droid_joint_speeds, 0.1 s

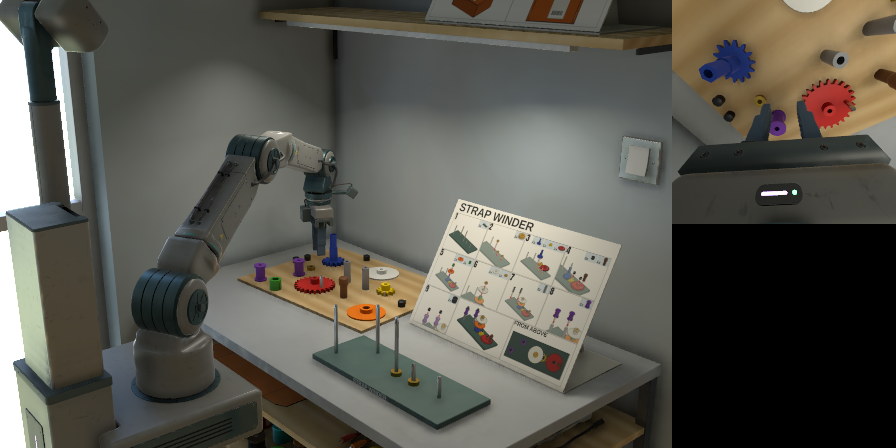R joints -28 54 2 56 -1 70 52, 644 327 81, -1 0 -100, -38 -92 0, 34. Torso joints 485. Base. Camera -577 -1307 793, 59 75 -30, 79 -62 -1

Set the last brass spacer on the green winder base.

[-0.16, 0.38, -0.01, -0.52, -0.03, 0.14, 0.13, 0.69, 0.001, 0.000, 0.000, 0.00]
